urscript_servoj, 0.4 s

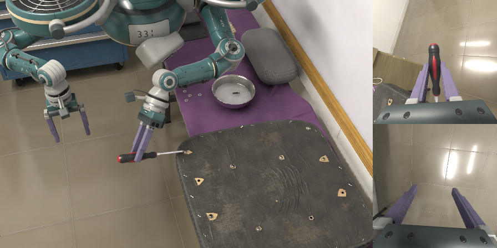R joints 52 74 -50 121 81 -91 -138, 298 -281 106, 10 5 -99, 2 -100 -5, 80. L joints 70 10 -81 90 -140 56 4, 439 -113 125, 54 -51 -67, -84 -29 -45, 24. Torso joints 411. Camera 1253 -187 1170, -64 17 -75, 25 97 1
servoj([0.9082, 1.2891, -0.8772, 2.1092, 1.4161, -1.5887, -2.4083]) # right
rq_move(0) # right
servoj([1.2227, 0.1703, -1.4175, 1.5662, -2.4368, 0.9827, 0.0712]) # left
rq_move(179) # left
set_torso([0.411])

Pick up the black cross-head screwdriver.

servoj([0.9104, 1.2835, -0.8775, 2.1073, 1.4145, -1.5909, -2.4060]) # right
servoj([1.2137, 0.0680, -1.3983, 1.4222, -2.5944, 1.0844, 0.2522]) # left
rq_move(208) # left
